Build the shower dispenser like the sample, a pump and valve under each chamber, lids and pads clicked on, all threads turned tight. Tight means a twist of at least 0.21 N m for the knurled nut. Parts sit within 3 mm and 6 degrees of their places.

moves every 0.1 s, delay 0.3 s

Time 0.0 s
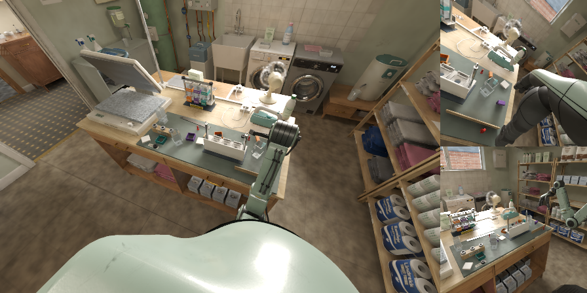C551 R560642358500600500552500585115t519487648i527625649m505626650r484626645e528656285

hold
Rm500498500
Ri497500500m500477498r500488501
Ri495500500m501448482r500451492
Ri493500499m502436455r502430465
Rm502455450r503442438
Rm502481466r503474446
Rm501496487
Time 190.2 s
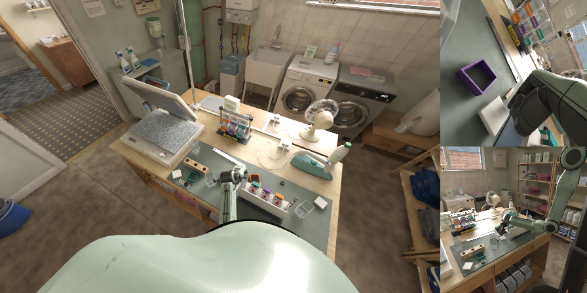C551 R533728364533594491527500596000t527553596i523558649m508552590r486549580e508668253

R492500495
R490499494
R488500494
R487500493
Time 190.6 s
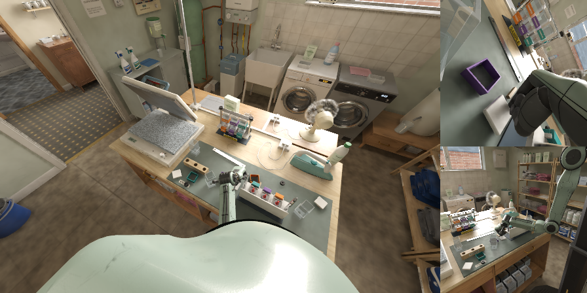C551 R532729362533594491527500596000t527553596i523558649m508552590r486549580e508668252

R487501492
R488500493
R490499495i500499500
R495498498
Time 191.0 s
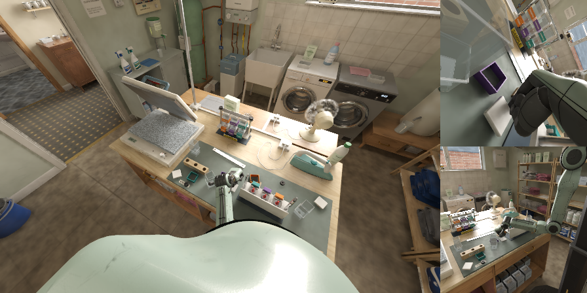C551 R526729359533594491527500596000t527553596i523558649m508552590r486549580e507668249

R500496500
R502490501
R502485501
R501482500
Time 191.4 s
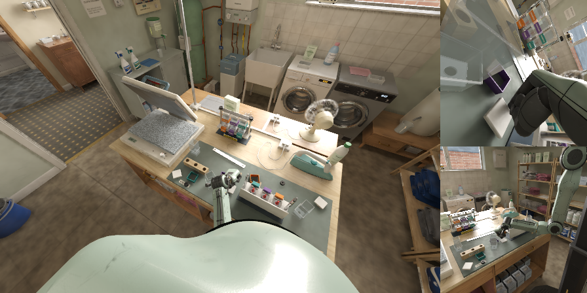C551 R523728358533594491526500596000t527553596i523557649m508552590r486549580e507668247

R500483500
R500490500
hold
R500500500
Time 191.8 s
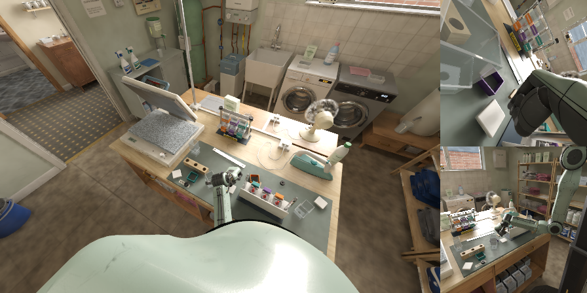C551 R524722358533594491526500596000t527553596i523557649m508552590r486549580e507668247

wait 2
Rt500500502i500504501m500500501
Rt499499518i498521505m499501514
Rt496481544i500538506m498514538
Rt493448549i504552502m499549554
Rt494437530i506542498m501564542
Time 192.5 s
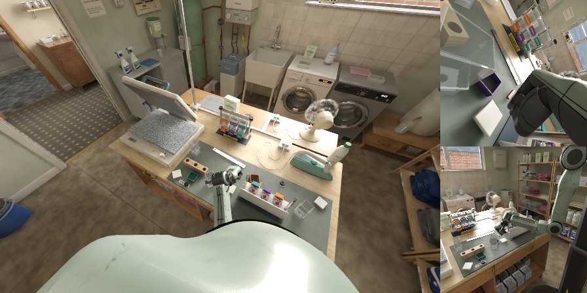C551 R524720358533594491526500596000t527553597i523557649m508552590r486549580e507668247

Rt497456507i507530495m502555519
Rt499480498i505515496m502530503
hold
Rt500497499
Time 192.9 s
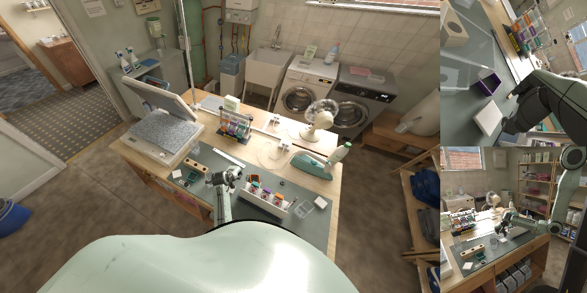C551 R524720358533594491527500596077t521507650i526610653m506596647r486549580e507668247

hold
hold
hold
Rt500507502i500500499m500498500
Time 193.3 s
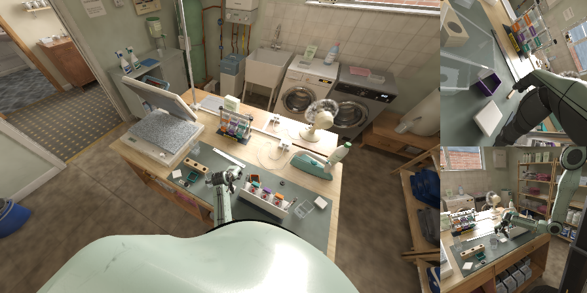C551 R524720358533594491527500596115t520487647i531622650m508626650r486549580e507668247

Rt500511502i500497500m500495500
Rt499513501i500494499m500492500
Rt499512500i500494499m500490500
Rt500509500i500496498m500489500
Rt500503500i500495499m500489500
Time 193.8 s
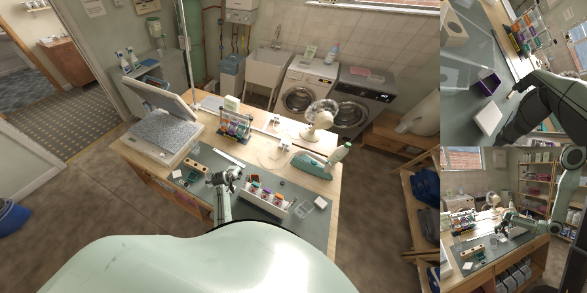C551 R524720358533594491527500596105t520495649i530616652m508622650r486549580e507668247

Rt500503500i500498500m500495500
Ri500496500m500496500
Rt500501500i501500500m500499500
Rt500506500i500497500m500496499r500500498
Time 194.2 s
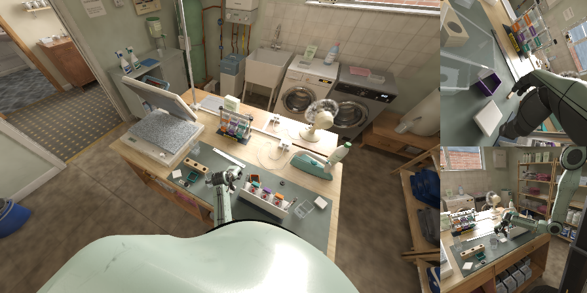C551 R524720358533594491527500596085t520505649i530609650m508608650r486549580e507668247

Rt500501500i500499500m500498500r501500500
Rt500501500
R500498500t500498500i500498500r500500501
R502489500
R503478501500499501500i500499500
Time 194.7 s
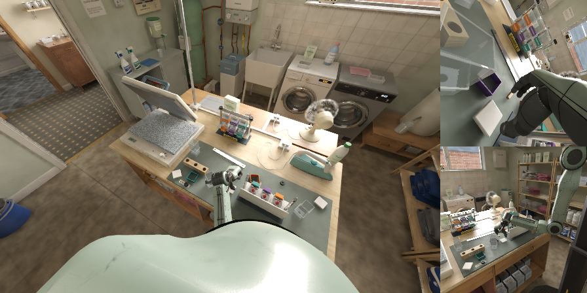C551 R524720358533594491527500596078t519509649i530607650m508605650r487549579e507668247

R505468502501499502500
R507460502501499503500
R508451502501499504500
R509444503500499504500
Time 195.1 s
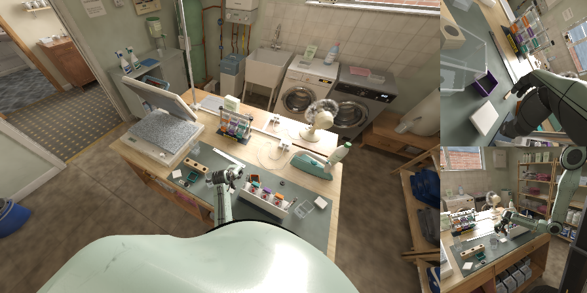C551 R524713358532594492526500597078t519508649i530605650m508605650r487549580e507668247

R510441503500499504500
R512441504501498504500
R517442505501497507500
R523450507501496510500
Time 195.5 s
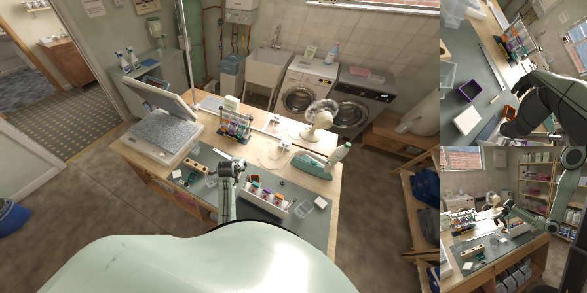C551 R527694359528596494524499597078t519508649i530605650m508605650r486549580e508668252

R530481509502495512500
R535513510502495514500
R535535509502495514500
R530548508502495512500
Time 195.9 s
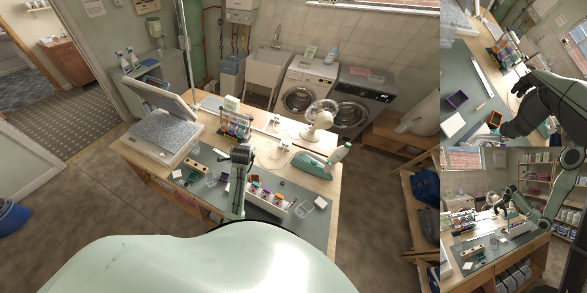C551 R536669362515599498518499598078t519508649i530605650m508605650r486549580e514665267

R527555507502496511500
R526557508502496511500
R522556507501497509500
R516554504501498506500
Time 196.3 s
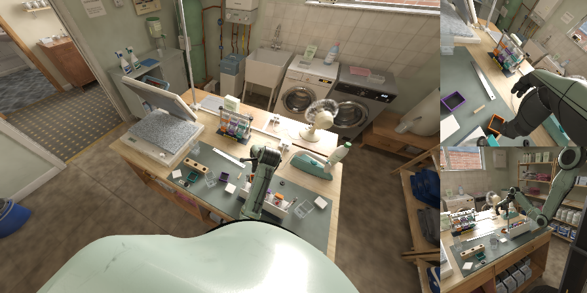C551 R547682366498600500511500599078t519508649i530605650m508605650r486549580e519665266

R509547502501499503500
R503540500
R499531499
R499522499
